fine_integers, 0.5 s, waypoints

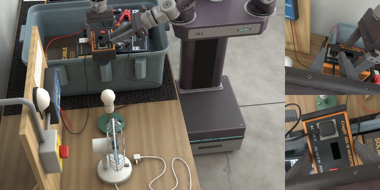R 184 -552 915, 22 0 -98, 2 -100 0, 96. L 238 -503 970, 1 -90 -44, -100 -2 0, 32. Camera 1589 -517 2036, -69 6 -72, 11 99 -2
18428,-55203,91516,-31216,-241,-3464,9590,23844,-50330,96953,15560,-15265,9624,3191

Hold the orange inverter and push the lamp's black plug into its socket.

15426,-61963,93390,-31442,-254,-3633,8630,26765,-42314,99925,15520,-15300,9579,7585
